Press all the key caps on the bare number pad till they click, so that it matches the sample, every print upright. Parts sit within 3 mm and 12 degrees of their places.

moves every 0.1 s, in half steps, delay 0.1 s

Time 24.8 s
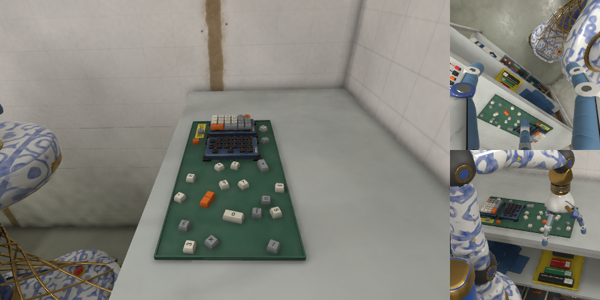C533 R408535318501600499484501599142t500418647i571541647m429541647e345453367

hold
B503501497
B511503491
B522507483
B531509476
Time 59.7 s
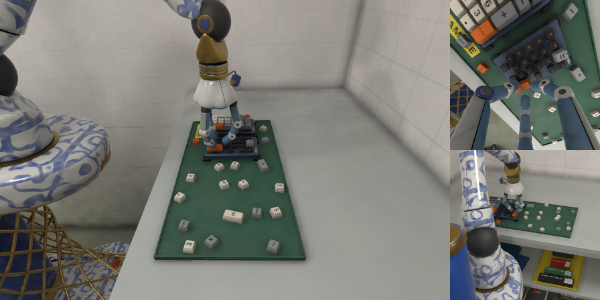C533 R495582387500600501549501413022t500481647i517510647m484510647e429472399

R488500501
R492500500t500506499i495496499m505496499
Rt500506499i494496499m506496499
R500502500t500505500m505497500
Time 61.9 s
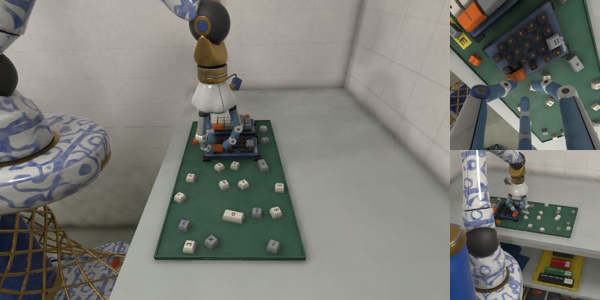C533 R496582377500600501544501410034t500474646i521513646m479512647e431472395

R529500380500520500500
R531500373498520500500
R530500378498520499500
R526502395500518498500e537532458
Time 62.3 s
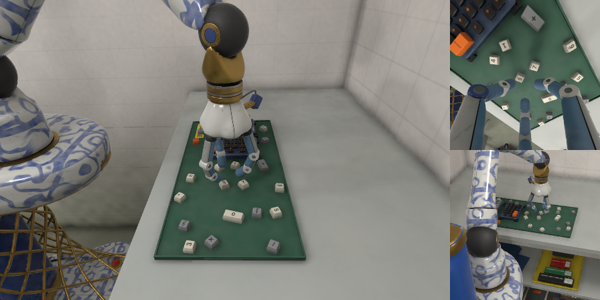C533 R502582350499600500530501405037t500473647i523513646m477513647e441478384

R520506413500514498500
R514516445500508498500
R508524471498504499500
R502522489
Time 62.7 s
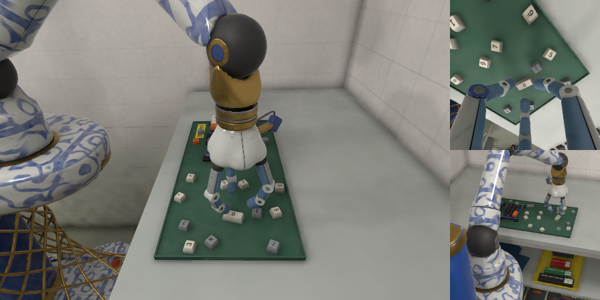C533 R506585336500600501523501403037t500473647i523513646m477513647e447484378

R501516498
R500508500
hold
hold
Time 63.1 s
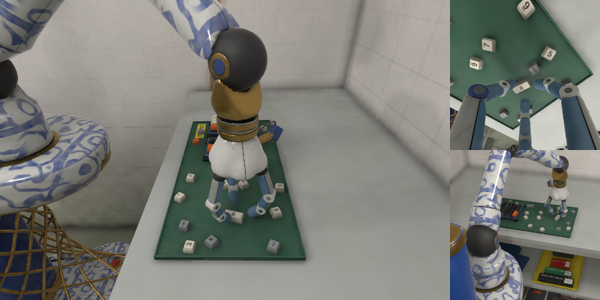C533 R506587336500600500523500403037t500473647i523513646m477513647e447485377

R500510500t500503500i498499500m503498500
R500520500t500505500i496498500m505497500
R500518500
R498512500t500505500i496498500m505497500
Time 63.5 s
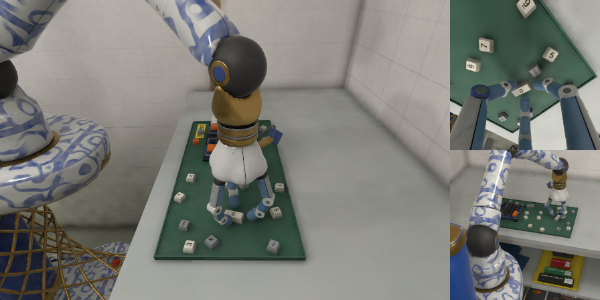C533 R506590336500600500523500403029t500478647i520512646m481511647e448486377

Rt500505500i496498500m505497500
Rt500505500i496498500m505497500
Rt500505500i496498500m505497500
Rt500505500i496497500m505497499
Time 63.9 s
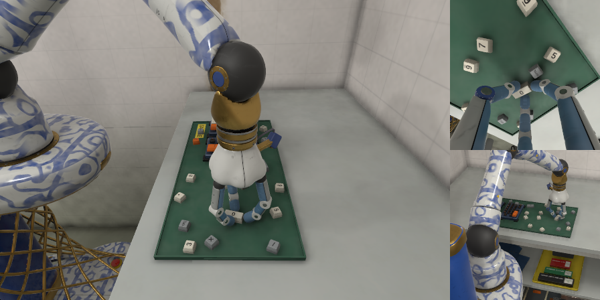C533 R506591336500600500523500403019t500483647i516509646m486508647e449486377

Rt500499500i496497500m501499499
Rt500501500i500499500m502498499
Rt500505498i496498498m506496497
R500496500
R500490500
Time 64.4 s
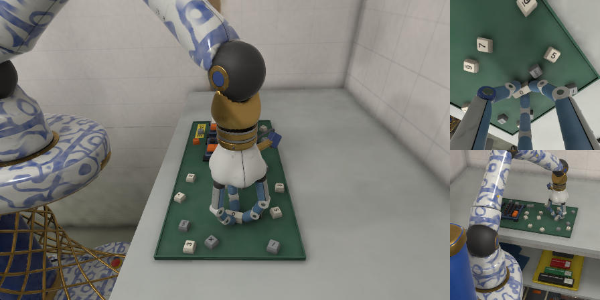C533 R506591336500600500523500403016t500484647i514508647m487508647e448486377

R500482500
R500474500
R500468502
R499468504500496500500
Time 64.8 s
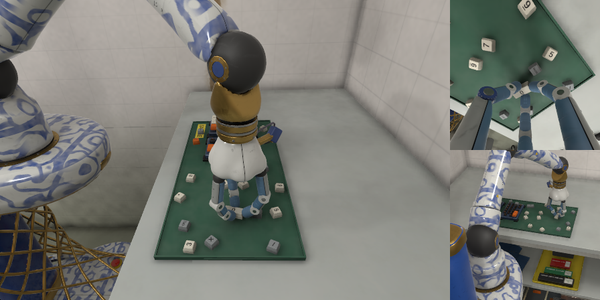C533 R506586336500600500523500403016t500484647i514508647m487508647e447484378

R496474517502486501500
R493482532502474501500
R487492550500458500500
R485496565500446500500
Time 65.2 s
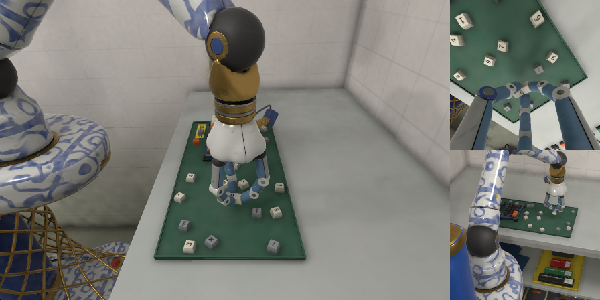C533 R505582341500600500537500407016t500484647i514508647m487508647e442479380

R481498576500438502500
R483500582500432502500
R481500585500430500500m504495498
R481500585500430500500
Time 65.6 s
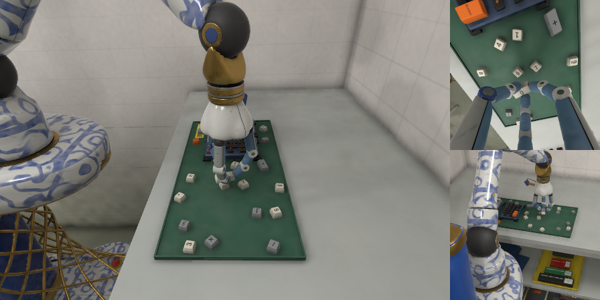C533 R501581358500600500577500436016t500484647i514508647m487508647e436473385

R481498585500430502500
R481500583502432501500
R481500585502432501500
R481500585500430502500
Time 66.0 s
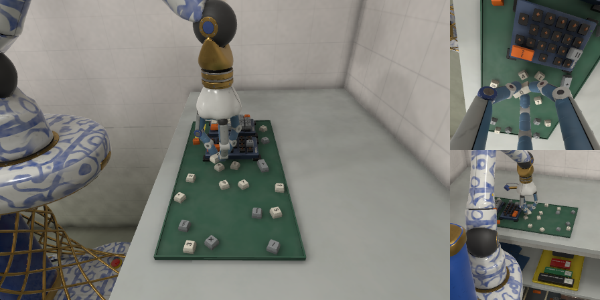C533 R496581377501600500599500484016t500484647i514508646m487508647e431470388

R481500583500432502500
R481500576500436500500
R484500563500448500500
R489500550502460501500e494500516
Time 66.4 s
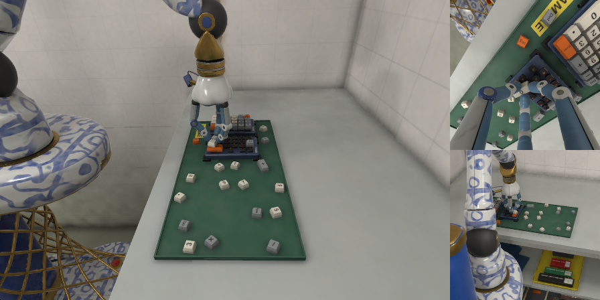C533 R492581395501600499594500533015t500485647i513508646m487507647e427468391

R493504532502474501500e499502513
R496508517500488502500
R499510504500496500500
R500508500
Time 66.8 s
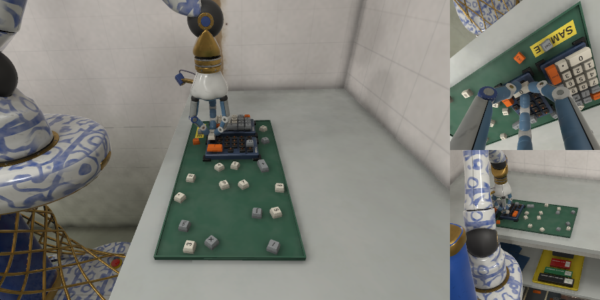C533 R491583401500600500587500549015t500485647i513508646m487507647e428469393

hold
hold
R500500500
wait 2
R502502500
R502504500
